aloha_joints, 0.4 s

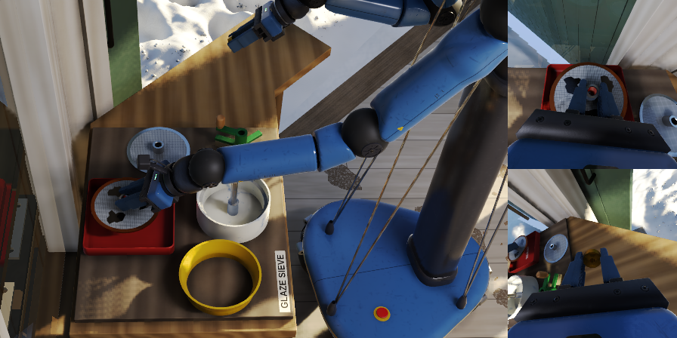R joints 6 -24 131 1 -55 -162, 456 -251 163, 78 -6 -62, -28 -93 -26, 31. L joints -4 30 54 22 -36 151, 769 115 90, 73 -28 -63, -36 -93 0, 23. Torso joints 769. Camera 831 1218 1507, -19 -61 -77, -97 23 6
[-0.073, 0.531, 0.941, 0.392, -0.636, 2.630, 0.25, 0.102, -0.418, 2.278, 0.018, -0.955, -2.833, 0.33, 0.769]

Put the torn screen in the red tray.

[-0.070, 0.567, 0.779, 0.476, -0.523, 2.530, 0.00, 0.101, -0.419, 2.279, 0.018, -0.954, -2.833, 0.00, 0.769]
